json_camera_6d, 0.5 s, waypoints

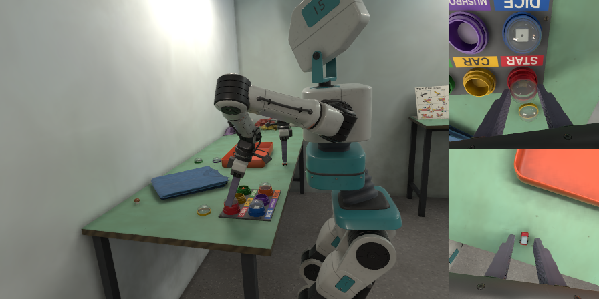R 329 49 1570, 9 97 24, 13 -25 96, 36. L 21 185 1062, -25 92 28, -18 24 -95, 51. Base. Camera 485, -9 -97 -24
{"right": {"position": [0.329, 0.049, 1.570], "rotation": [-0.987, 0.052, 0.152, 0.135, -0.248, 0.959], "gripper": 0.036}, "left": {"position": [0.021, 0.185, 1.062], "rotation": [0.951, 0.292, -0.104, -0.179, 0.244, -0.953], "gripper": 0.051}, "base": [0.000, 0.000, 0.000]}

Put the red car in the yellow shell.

{"right": {"position": [0.329, 0.061, 1.573], "rotation": [-0.987, 0.051, 0.152, 0.135, -0.248, 0.959], "gripper": 0.036}, "left": {"position": [0.022, 0.191, 1.064], "rotation": [0.951, 0.293, -0.103, -0.179, 0.246, -0.953], "gripper": 0.042}, "base": [0.000, 0.000, 0.000]}
